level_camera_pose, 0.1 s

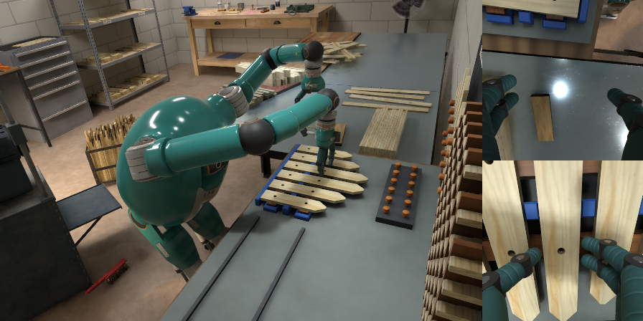R 222 630 1003, 0 100 1, 46 -1 89, 47, tips 0 -34 145, 12 30 147, -12 30 146. L 230 548 1276, 0 100 0, -90 0 43, 107, tips 0 63 146, 12 -61 147, -12 -61 147. Base. Camera 691, -5 50 86, 100 9 0
R556658501500600501546499589047t500500500i500500500m500500500 L558637569500600500410500543107t500500500i500500500m500500500 B500500500

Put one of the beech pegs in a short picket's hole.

R555651500500600501546499589048t500501500i500501500m500502500 L562638563500600500410500543091t500494500i500511500m500511500
